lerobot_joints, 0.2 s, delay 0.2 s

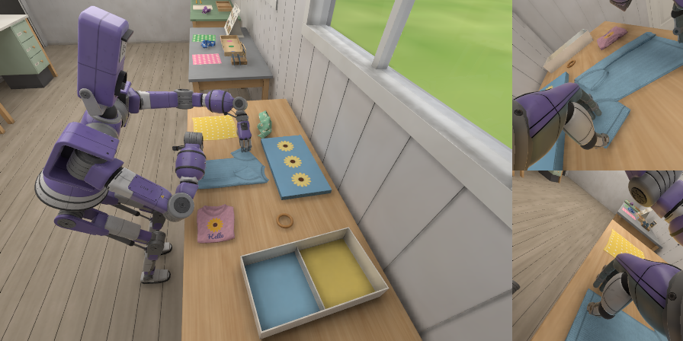R joints 82 20 -64 115 64 -77 -10, 375 94 32, 0 0 -100, 0 100 0, 30, tips 15 24 124, 21 69 125, 4 69 125, -13 70 122. L joints 102 33 -67 57 103 -76 -68, 617 157 32, 0 0 -100, -9 100 0, 36, tips 15 -21 124, 21 -72 125, 4 -73 125, -13 -73 122. Torso joints 351. Base. Camera 472 -837 841, 16 70 -70, 98 -19 4
{"right_j1.pos": 81.7, "right_j2.pos": 19.6, "right_j3.pos": -63.7, "right_j4.pos": 115.4, "right_j5.pos": 64.2, "right_j6.pos": -76.8, "right_j7.pos": -9.5, "right_grip.pos": 31, "right_thumb_x.pos": 14.9, "right_thumb_y.pos": 24.3, "right_thumb_z.pos": 124.1, "right_index_x.pos": 20.8, "right_index_y.pos": 69.1, "right_index_z.pos": 125.0, "right_middle_x.pos": 4.0, "right_middle_y.pos": 69.3, "right_middle_z.pos": 124.8, "right_ring_x.pos": -12.7, "right_ring_y.pos": 69.5, "right_ring_z.pos": 122.0, "left_j1.pos": 102.2, "left_j2.pos": 32.8, "left_j3.pos": -66.8, "left_j4.pos": 57.3, "left_j5.pos": 103.3, "left_j6.pos": -75.7, "left_j7.pos": -68.0, "left_grip.pos": 38, "left_thumb_x.pos": 15.3, "left_thumb_y.pos": -21.0, "left_thumb_z.pos": 124.5, "left_index_x.pos": 20.9, "left_index_y.pos": -72.4, "left_index_z.pos": 125.3, "left_middle_x.pos": 3.9, "left_middle_y.pos": -72.5, "left_middle_z.pos": 124.8, "left_ring_x.pos": -12.6, "left_ring_y.pos": -73.0, "left_ring_z.pos": 121.7, "t1.pos": 351.3, "forward.pos": 0.0, "left.pos": 0.0, "turn_left.pos": 0.0}

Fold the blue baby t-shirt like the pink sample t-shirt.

{"right_j1.pos": 80.3, "right_j2.pos": 20.1, "right_j3.pos": -64.4, "right_j4.pos": 114.8, "right_j5.pos": 63.1, "right_j6.pos": -75.5, "right_j7.pos": -10.6, "right_grip.pos": 31, "right_thumb_x.pos": 15.1, "right_thumb_y.pos": 24.2, "right_thumb_z.pos": 124.0, "right_index_x.pos": 20.8, "right_index_y.pos": 69.0, "right_index_z.pos": 125.0, "right_middle_x.pos": 4.0, "right_middle_y.pos": 69.4, "right_middle_z.pos": 124.8, "right_ring_x.pos": -12.7, "right_ring_y.pos": 69.5, "right_ring_z.pos": 122.0, "left_j1.pos": 101.2, "left_j2.pos": 32.1, "left_j3.pos": -66.7, "left_j4.pos": 56.2, "left_j5.pos": 103.0, "left_j6.pos": -75.0, "left_j7.pos": -69.1, "left_grip.pos": 38, "left_thumb_x.pos": 15.2, "left_thumb_y.pos": -21.5, "left_thumb_z.pos": 124.5, "left_index_x.pos": 20.8, "left_index_y.pos": -71.6, "left_index_z.pos": 125.5, "left_middle_x.pos": 4.0, "left_middle_y.pos": -72.1, "left_middle_z.pos": 125.0, "left_ring_x.pos": -12.6, "left_ring_y.pos": -73.0, "left_ring_z.pos": 121.6, "t1.pos": 351.3, "forward.pos": 0.0, "left.pos": 0.0, "turn_left.pos": 0.0}
